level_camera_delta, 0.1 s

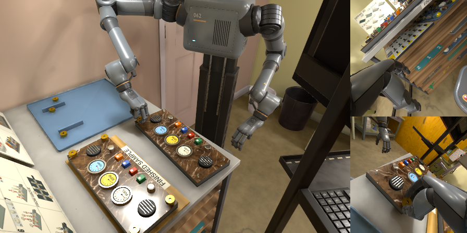R -146 605 794, -1 100 0, 76 1 -66, 18, tips 16 29 123, 25 65 124, 6 63 124, -14 43 56. L 333 751 816, 0 100 0, 83 0 56, 80, tips 17 2 123, 28 -94 124, 6 -95 125, -17 -96 121. Base. Camera 1533, 1 60 80, 100 -1 0

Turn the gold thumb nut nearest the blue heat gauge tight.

R501499500500499500485t502513497i500494499m500494498r500500500 L500500500500500500501t500500500m500501500r500500500 B500500500
